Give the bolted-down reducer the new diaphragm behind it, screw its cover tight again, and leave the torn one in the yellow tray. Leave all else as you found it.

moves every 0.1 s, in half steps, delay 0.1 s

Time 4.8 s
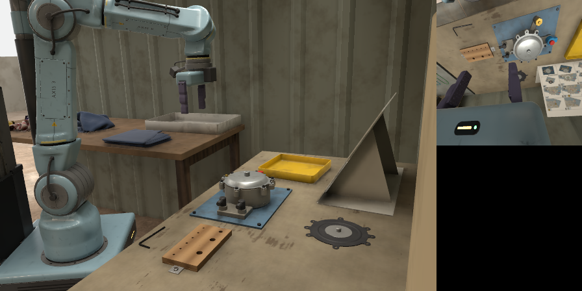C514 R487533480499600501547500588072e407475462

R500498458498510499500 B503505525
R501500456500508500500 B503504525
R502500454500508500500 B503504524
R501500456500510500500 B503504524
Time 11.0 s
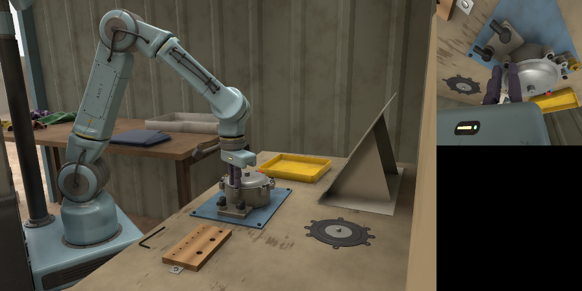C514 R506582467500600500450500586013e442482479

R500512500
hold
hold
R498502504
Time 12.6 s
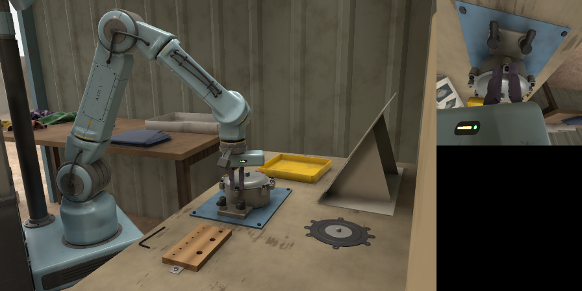C514 R506584466500600500401500513012e443482474

R511500510500544500500
R514500498
R505500485500502500500
R497500474
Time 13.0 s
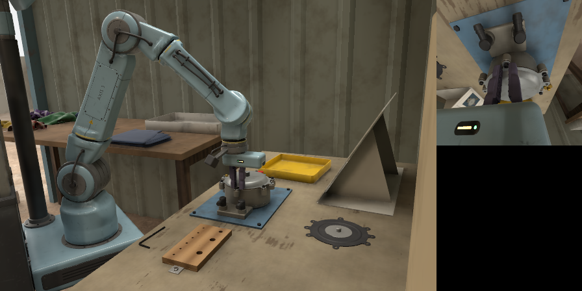C514 R507584468499600501411499545012e444483476

R481498484
R472498507
R484500528
R503500530
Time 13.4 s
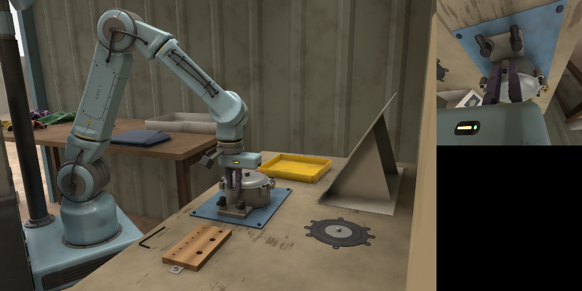C514 R504584467500600500411500546017e441481476

R517500515
R523500494
R511502477
R495500473
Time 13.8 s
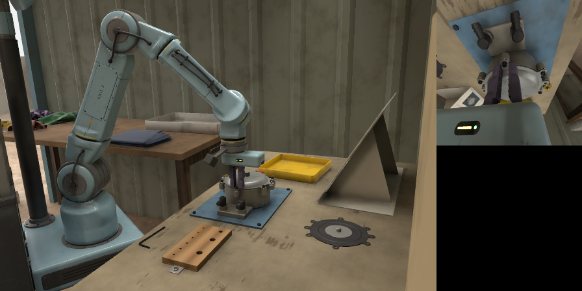C514 R507584468500600500411500546012e443483476

R483500485
R472500507
R482500527
R503500530
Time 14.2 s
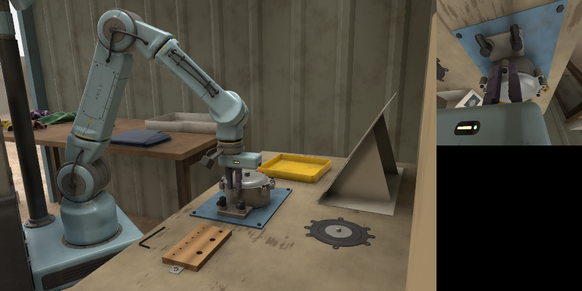C514 R504584466500600500411500546016e441482476

R517500515
R523500494
R513500478
R495500473
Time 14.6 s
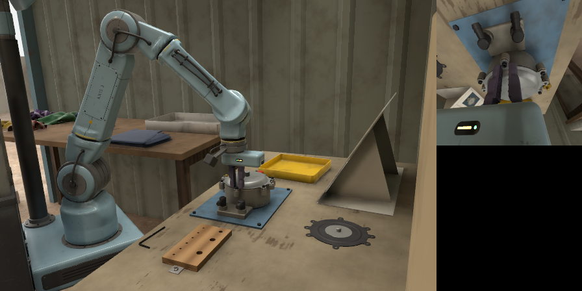C514 R507584468500600500411500546012e443483476

R481500484
R472500507
R484500528
R503500530
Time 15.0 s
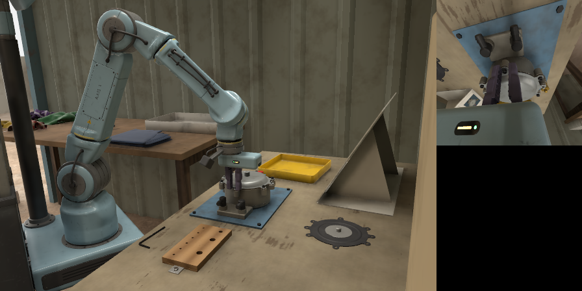C514 R503584467500600500411500546018e441481476

R516500517
R523500494
R513500478
R495500473
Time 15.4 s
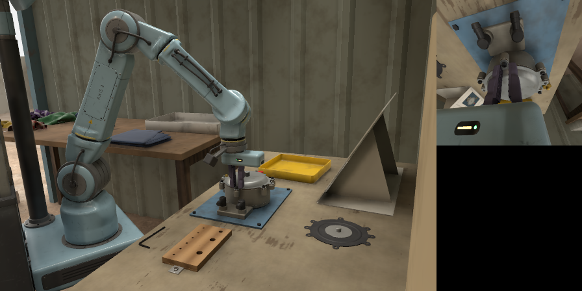C514 R507584468499600501411499545012e444483476

R481500484
R472500507
R484500528
R500500531
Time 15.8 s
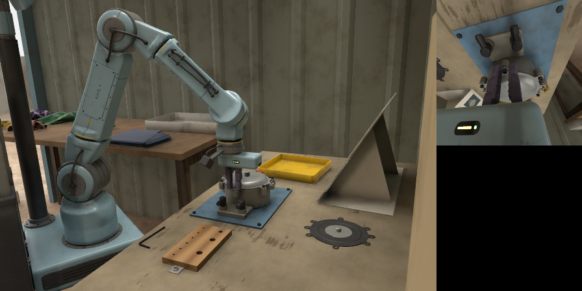C514 R504584466500600500411500545016e441481476

R509500518
R511500501
R507500495
hold
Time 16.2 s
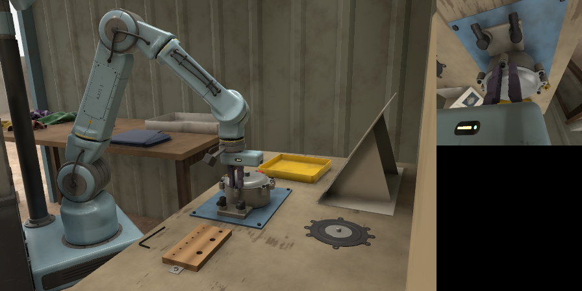C514 R506584469500600500411500545012e442482476

hold
hold
R508500497
R512500493
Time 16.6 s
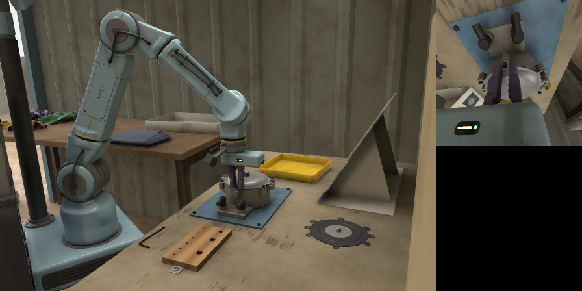C514 R507584468500600500411500545012e443482476

R504500482
R497500474
R483500485
R474500507
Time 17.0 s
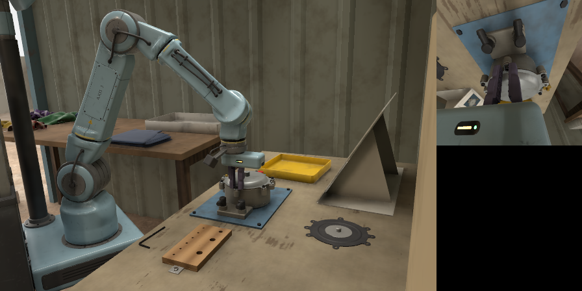C514 R506584466499600501411499545012e443483475

R482500527
R501500530
R517502515
R523502494
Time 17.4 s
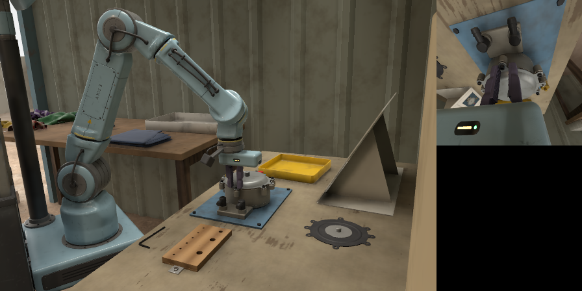C514 R505584469501600500411501546015e441481476

R513502478
R495500473
R481500484
R474500507
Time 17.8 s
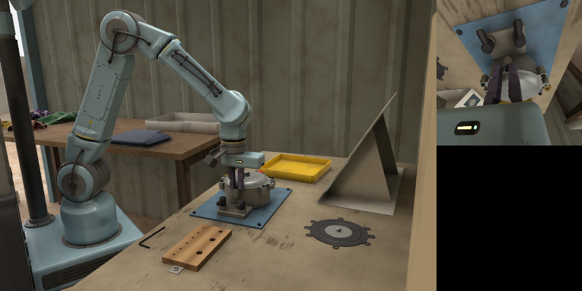C514 R506584466499600501411499545012e443483475

R484498528
R501500530
R515500514
R523500494
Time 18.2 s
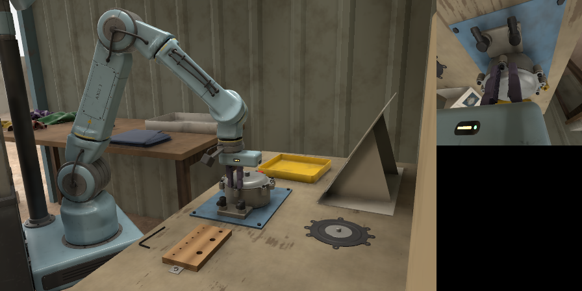C514 R505584469501600500411501545015e441482476

R513502478
R495502473
R481502484
R472500507
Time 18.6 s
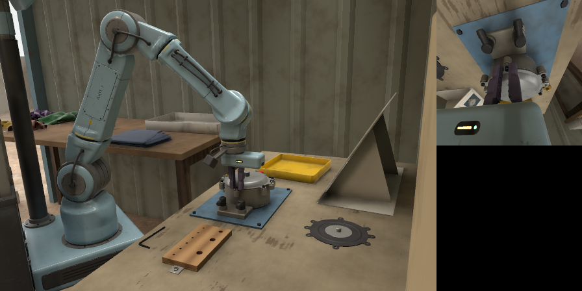C514 R506584466499600501411499545012e443482475

R484498528
R502500532
R516500517
R523500494
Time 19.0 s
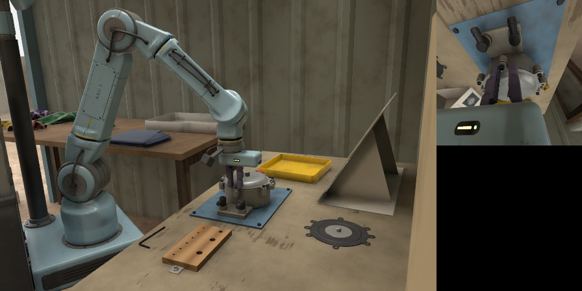C514 R505584469501600500411501546015e441482476

R513502478
R495500473
R481500484
R473500509
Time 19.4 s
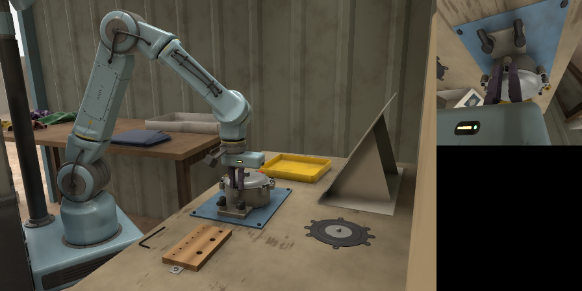C514 R505584466500600501411499545012e442482475

R484500528
R503500530
R517502515
R524502496
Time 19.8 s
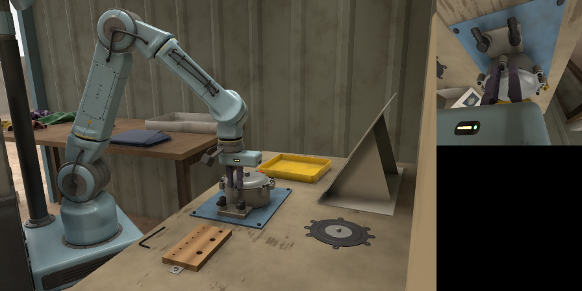C514 R505584469501600500411501546015e441482476

R513500486
R499500488500500500488
R496500489
R496500494
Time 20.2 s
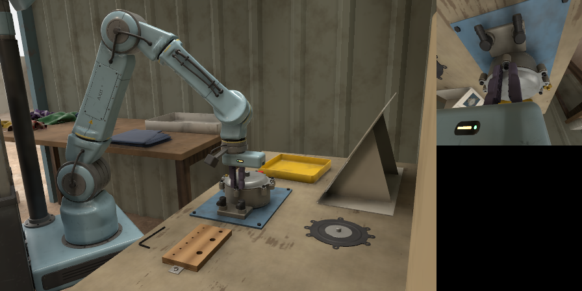C514 R507584468499600501411499545009e443483476

hold
R497498496500492500500
R497496496500456500500
R495494496498422499500
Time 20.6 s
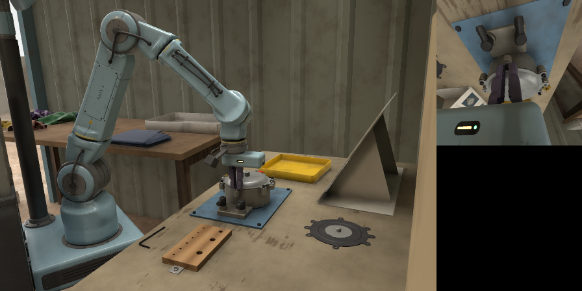C514 R507584467500600501405500532007e443482475

R495492496498438499500
R497490496
R497488496500496500500
hold
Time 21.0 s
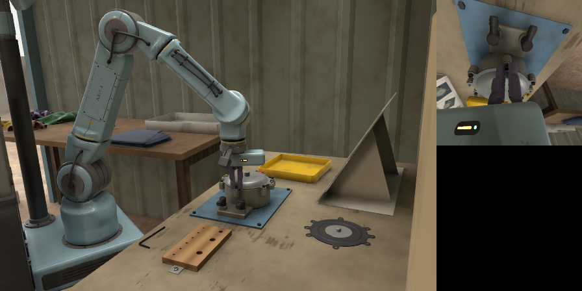C514 R506584467500600501400500505007e442482474

hold
R497494496500500500510
R497498496500500500505
hold
R499502502500506500500
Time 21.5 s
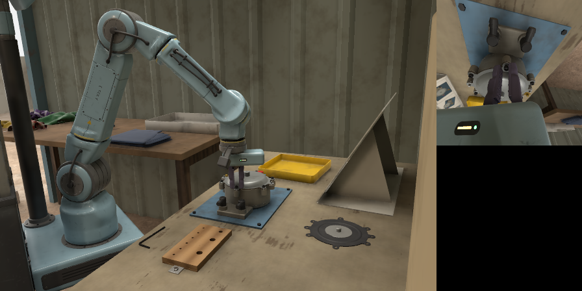C514 R506584467500600501400500505012e442482473

R499502506500542500500
R503502512500578500500
R504500511500564500500
hold
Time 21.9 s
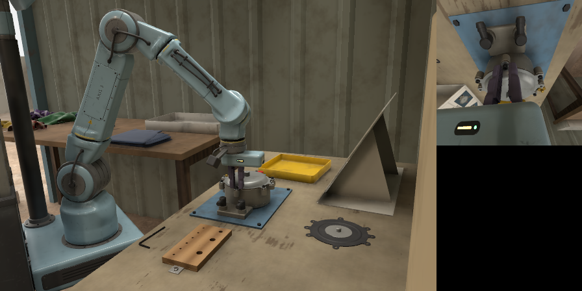C514 R506584468500600501409500541012e443482475

R500500500500504500500
hold
hold
R505500498
R513500495
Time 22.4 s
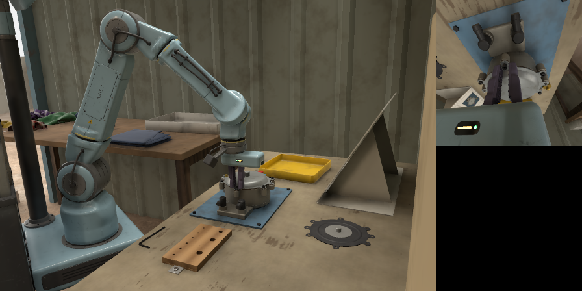C514 R506584468500600501411500545012e443482476

R507502486
R499500475498500499500
R485500481
R472500502
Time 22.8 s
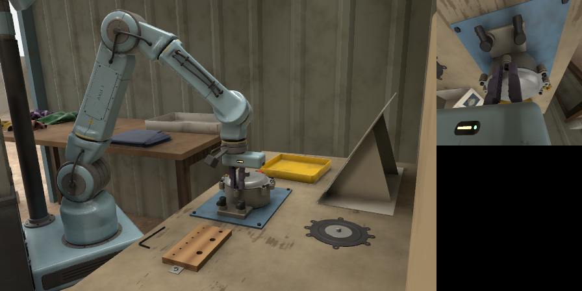C514 R506584466499600501411499545012e442482475

R480500523
R499500530
R515500519
R523500498
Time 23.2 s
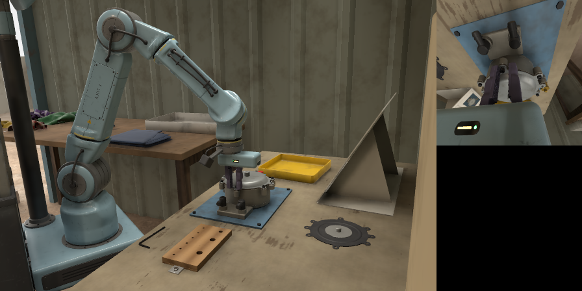C514 R505584468501600499411501546016e441482476

R514500480
R498500472
R485500481
R474500503
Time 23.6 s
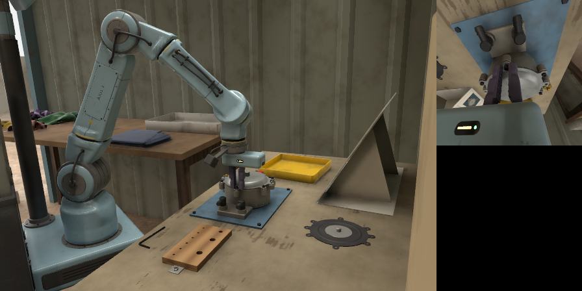C514 R506584467499600501411499545012e443483475

R479500525
R499500530
R514500518
R523500498
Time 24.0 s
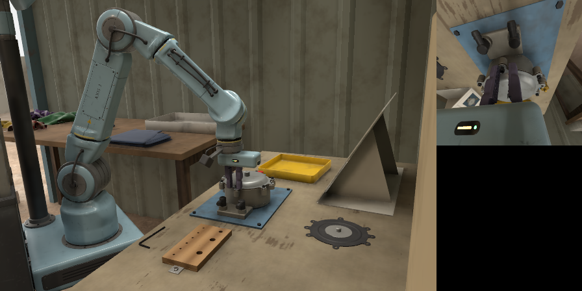C514 R505584468501600500411501546016e441481476

R516502486
R501500485502500501488
R496500489
R497498496
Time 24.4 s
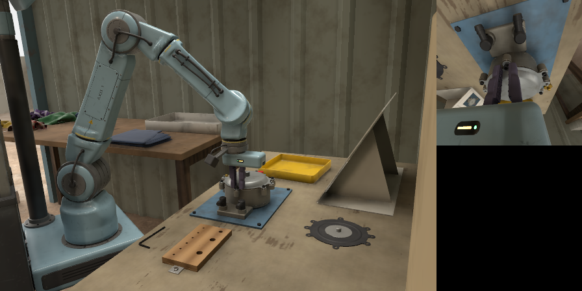C514 R507584467499600501411499545012e443483476

R499498502
R499500502500496500500
R500498500500464500500
R499496497500424500500
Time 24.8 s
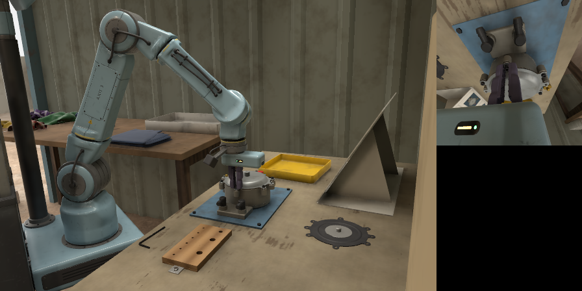C514 R506584467500600501410500544007e443482476

R499494497500432500500
R498496499500472500500
R500496500500494500500
hold
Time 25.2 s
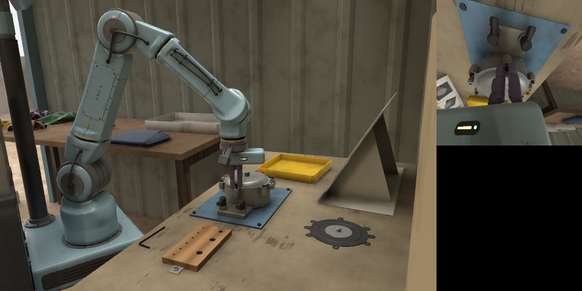C514 R506583467500600500400500505007e442482474

hold
hold
R498476499
R493456492500504500500
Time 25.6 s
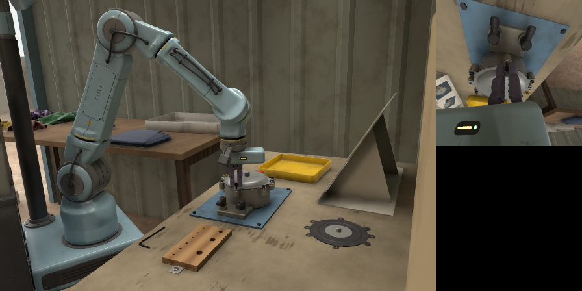C514 R506582467500600501400499505007e442482474

R475468461500522504500
R455494427502538510500
R444514410503548512500
R436524402505554513500
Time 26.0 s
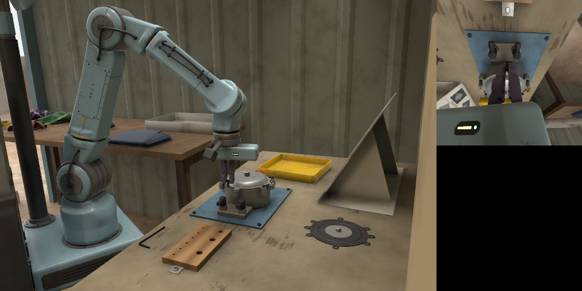C514 R497578453494600502405494530007e436480471

R437528400506554514500
R438528399506554514500
R438526399507554512500
R439526401508554511500
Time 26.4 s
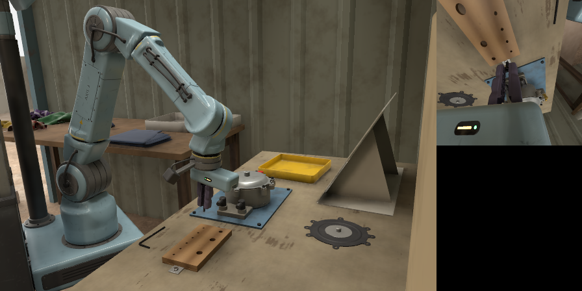C514 R485583434488599511423484561007e438481465

R441526407509552509500
R446528414509546509500
R465534443506530505500
R484536474502514501500
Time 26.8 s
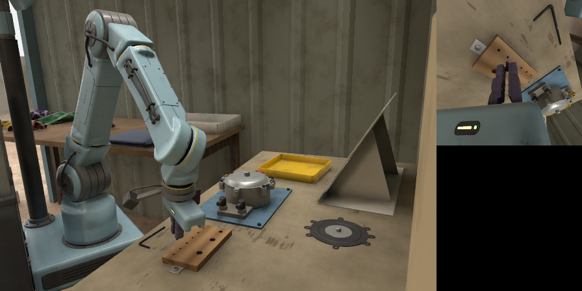C514 R473589415487597522451474583007e441485453

R495524493500504500500
hold
hold
hold
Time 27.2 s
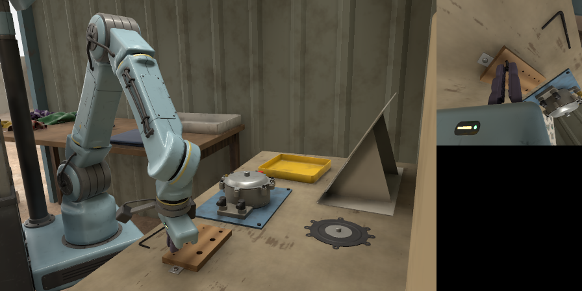C514 R472594413488596523454474585007e444488449

hold
R501502503
R502504505
R503504504
R503504499
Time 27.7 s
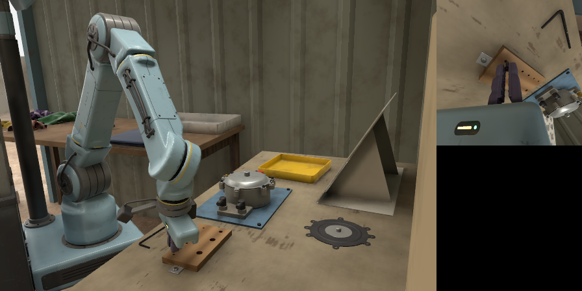C514 R472594414488596523454474585007e444488449

hold
R502502496496500498500
R501502498487500494500
R499502502477500489500
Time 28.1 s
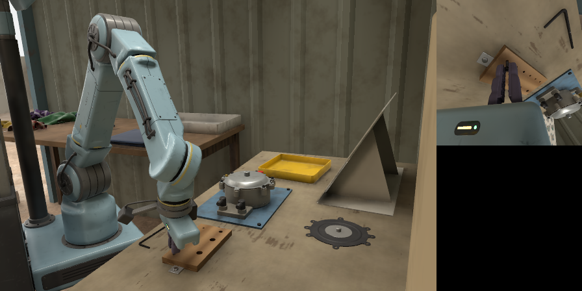C514 R472595413489597521454476586007e444488449

R498504504474500485500
R500506504476500486500
R500506504480500490500
R498508504489500495500
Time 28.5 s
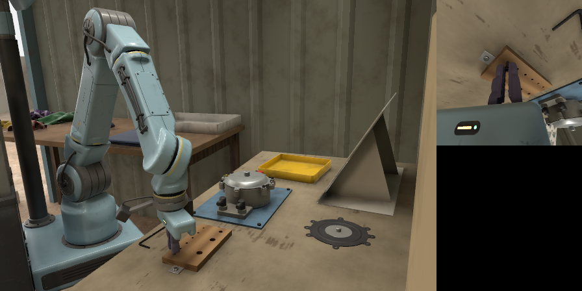C514 R472596414498600503453497588007e440484455

R499508502
R500506500
hold
hold
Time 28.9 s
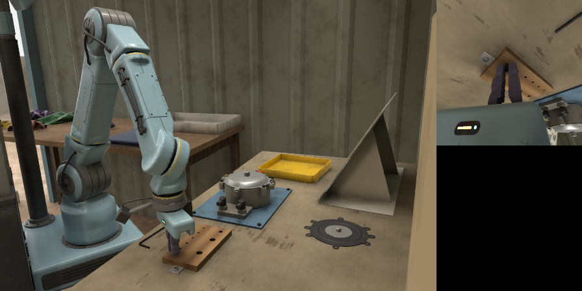C514 R472597414500600500453500588007e439484456

R500500500500500500510
R500500500500500500507
hold
hold
hold
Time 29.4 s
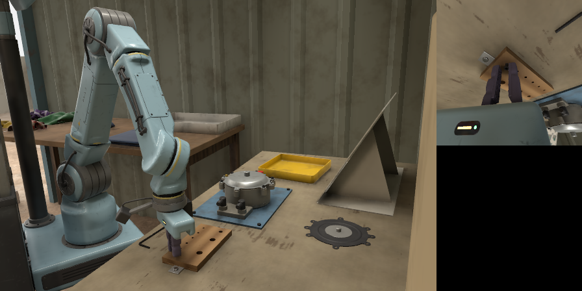C514 R472597414500600500453500588014e439484456

R499500502
R497498505
R502484514500504500500
R507464526500510500500
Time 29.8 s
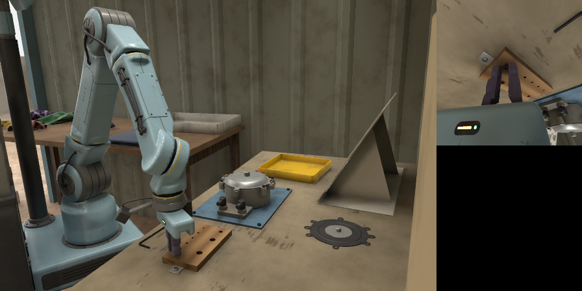C514 R472597414500600500453500588014e439484456

R521460557500524500500
R535468593500540500500
R543476612500546500500
R543476617500548500500
